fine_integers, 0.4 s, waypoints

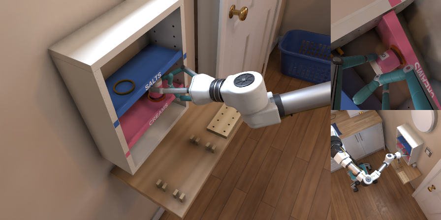R 753 -331 250, 94 7 -34, -24 85 -47, 56, tips 0 -27 200, -38 -22 123, -28 17 201. Base. Camera 326 82 759, 49 -49 -72, -77 -62 -10
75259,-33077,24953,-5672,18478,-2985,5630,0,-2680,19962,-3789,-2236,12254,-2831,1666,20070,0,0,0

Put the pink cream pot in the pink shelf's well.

75248,-33060,24068,-5679,18456,-2984,4178,0,-1943,19803,-3782,-2236,12246,-2174,677,19864,2,-11,2
